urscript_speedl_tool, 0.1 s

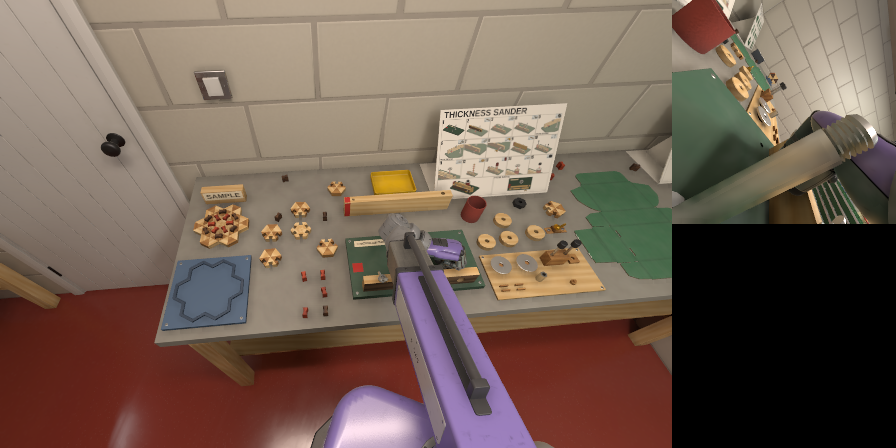R 344 783 435, 44 83 -35, 89 -46 4, 0, tips 15 36 121, 16 63 122, 7 32 75, -8 28 68, -16 31 58. Base. Camera 829, 0 80 60, 100 0 0

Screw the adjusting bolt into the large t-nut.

speedl(in_tool([0.000, 0.000, 0.000, 0.00, 0.00, 0.00]), a=5)
rq_move(255)
set_thumb([-0.010, -0.043, 0.015])
set_index([-0.009, 0.057, 0.017])
set_middle([0.000, -0.001, 0.013])
set_ring([0.000, 0.000, 0.000])
set_little([0.000, 0.000, 0.000])
set_base([0.000, 0.000, 0.00])
